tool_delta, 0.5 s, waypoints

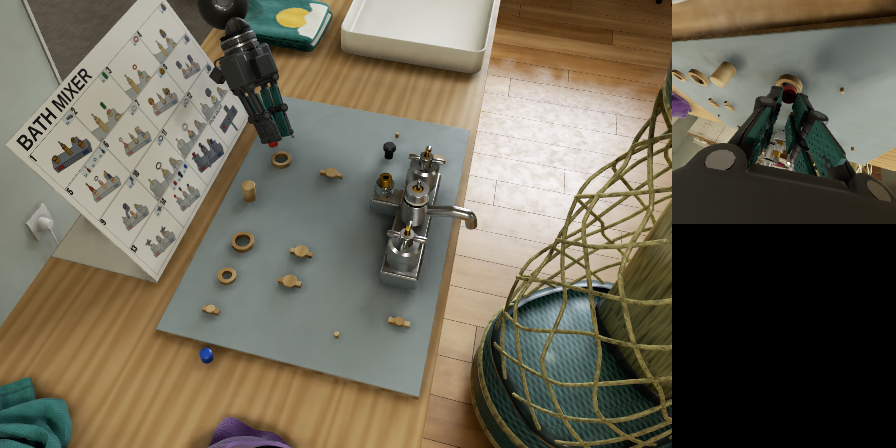R -108 723 805, 35 78 -51, 67 17 72, 16. Camera 797, 0 78 63, 100 0 0

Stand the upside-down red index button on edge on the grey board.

R485518509518471522485
